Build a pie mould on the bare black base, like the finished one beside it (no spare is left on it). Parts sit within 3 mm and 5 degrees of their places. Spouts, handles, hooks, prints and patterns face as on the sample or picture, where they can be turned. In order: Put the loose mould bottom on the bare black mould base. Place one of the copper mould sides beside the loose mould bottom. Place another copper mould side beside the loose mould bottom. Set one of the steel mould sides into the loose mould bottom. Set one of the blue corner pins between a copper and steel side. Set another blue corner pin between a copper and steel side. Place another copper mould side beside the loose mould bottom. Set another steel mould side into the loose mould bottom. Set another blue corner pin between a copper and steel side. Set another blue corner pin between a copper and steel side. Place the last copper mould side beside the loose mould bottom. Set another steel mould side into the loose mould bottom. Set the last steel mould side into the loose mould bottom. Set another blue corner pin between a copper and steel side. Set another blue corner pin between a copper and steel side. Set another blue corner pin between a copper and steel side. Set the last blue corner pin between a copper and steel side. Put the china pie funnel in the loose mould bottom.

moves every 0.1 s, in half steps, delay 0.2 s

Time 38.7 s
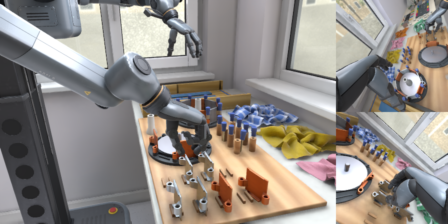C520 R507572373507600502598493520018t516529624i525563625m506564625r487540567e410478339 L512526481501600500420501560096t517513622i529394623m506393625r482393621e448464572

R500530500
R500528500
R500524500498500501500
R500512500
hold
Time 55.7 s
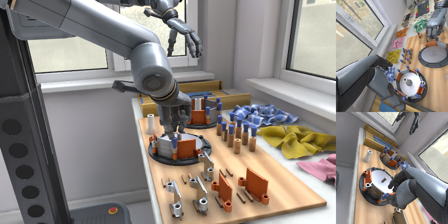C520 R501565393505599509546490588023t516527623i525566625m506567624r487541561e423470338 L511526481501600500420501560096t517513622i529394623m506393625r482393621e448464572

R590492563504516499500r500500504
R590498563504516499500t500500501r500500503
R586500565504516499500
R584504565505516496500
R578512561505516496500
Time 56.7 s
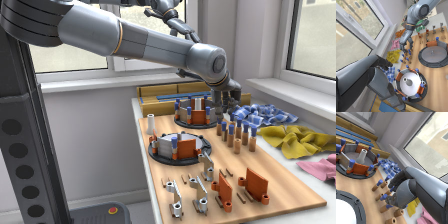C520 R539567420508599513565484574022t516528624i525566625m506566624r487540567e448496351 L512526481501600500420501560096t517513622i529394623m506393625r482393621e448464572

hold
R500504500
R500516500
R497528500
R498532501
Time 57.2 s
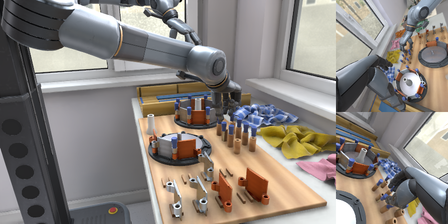C520 R539569420509599513565484574022t516528624i525566625m506566624r487540567e448497351 L512526481501600500420501560096t517513622i529394623m506393625r482393621e448464572

R498532501
R500518500
hold
R500500500
hold
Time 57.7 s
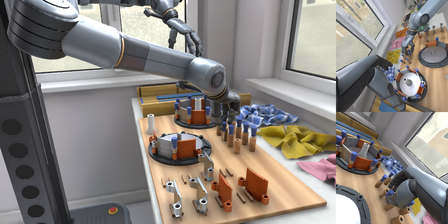C520 R539575420509599513565484574022t516528624i525566625m506566624r487540567e448500353 L512526481501600500420501560096t517513622i529394623m506393625r482393621e448464572

Rt500504500i500497500m500498500
Rt500506500i499495500m500495500
Rt500506500i499494500
Rt500506500i499494500m500495500
Rt500506500i499494500m500495500
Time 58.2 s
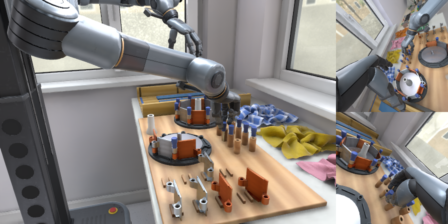C520 R539575420509599513565484574013t516532624i525562625m506562625r487540567e448500353 L512526481501600500420501560096t517513622i529394623m506393625r482393621e448464572

Rt500501499i500499499m500495500
Rt501509497i500495498m500497498
Rt503524490i499489495m500491495r500500498
Rt504531487i499486495m500489494r500500497
Rt504528488i499486495m500488494
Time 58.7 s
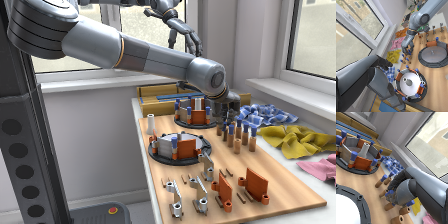C520 R539575420509599513565484574007t516535623i525559624m506559624r487540566e448500353 L512526481501600500420501560096t517513622i529394623m506393625r482393621e448464572

R500496500r500500497
R500484500r500500497
R500470500i499486494
R500446500r500500497
R493430498
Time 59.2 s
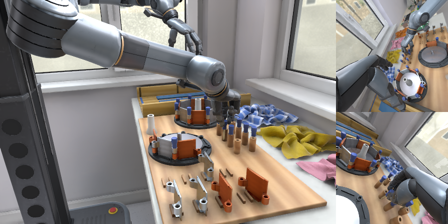C520 R539572420509599513565484574006t516537623i525558625m506559624r487540562e448498352 L512526481501600500420501560096t517513622i529394623m506393625r482393621e448464572

R463432488498498501500
R432446476r500501497
R410464467496496501500t505528487i499485494m500487493
R401480464t505532485i499483493m500485492
R401490464498496501500t506535482i498481492m500483491r500501499
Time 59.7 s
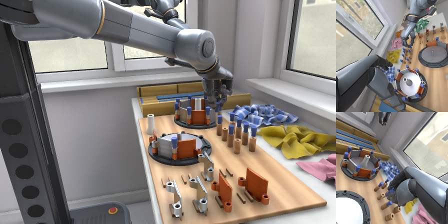C520 R527556415509599511564486575006t516537623i525558624m506559624r487541558e439482342 L512526481501600500420501560096t517513622i529394623m506393625r482393621e448464572

R405492466497494502500t506536481
R418494474497494502500r500501499
R431496482e470440500
R440498483500496503500e456470495
R434500475e435490494
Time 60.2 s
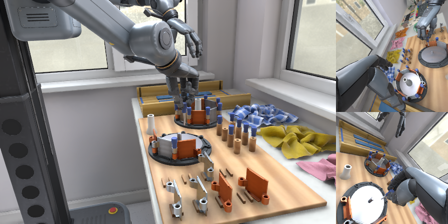C520 R503554407508599510562488578005t516537623i525558624m506559624r486542556e428458338 L512526481501600500420501560096t517513622i529394623m506393625r482393621e448464572

R419504468497496502500e402510493
R422510469496496501500e393530497
R446520478e428536504
R473524490e467526502 L500500500
R493516498e490514500 L503502500
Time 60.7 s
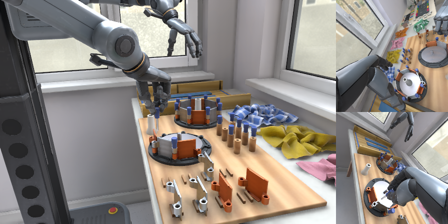C520 R484556400507599508559489580005t516537623i525558625m506559624r486543556e405462338 L511526481501600500420501560096t517513622i529394623m506393625r482393621e448463572

Re500504500
R500502500
hold
R500500500
R503504500498500501500e501512502
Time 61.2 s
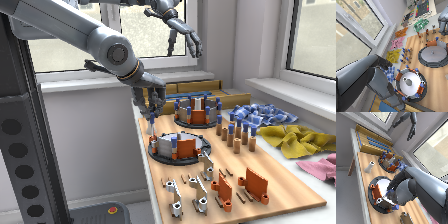C520 R484558400506599508559490580005t516537623i525558625m506559624r486543556e404463338 L512526481501600500420501560096t517513622i529394623m506393625r482393621e448463572

R504510499e496520501
R503512500e496518501
R501510502e496516501
R498510501e498514501
R497512500e501512502
